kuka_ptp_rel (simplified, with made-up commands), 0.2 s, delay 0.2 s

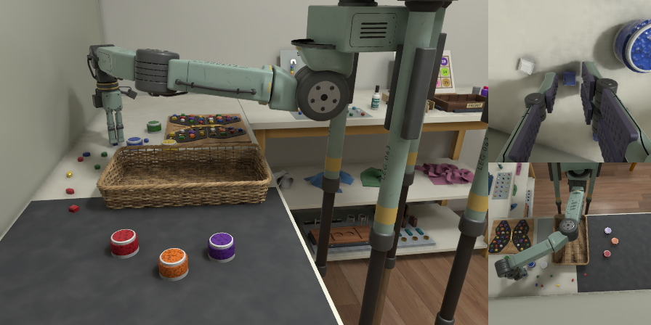R joints 10 97 96 61 81 88 87, 727 -424 32, 0 1 -100, -38 93 0, 27. Torso joints 610. Base. Camera 562 775 437, -19 -90 -40, -98 21 0

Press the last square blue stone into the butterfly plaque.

PTP_REL {A1 -0.05, A2 -0.08, A3 0.05, A4 0.06, A5 0.05, A6 -0.10, A7 -0.01}
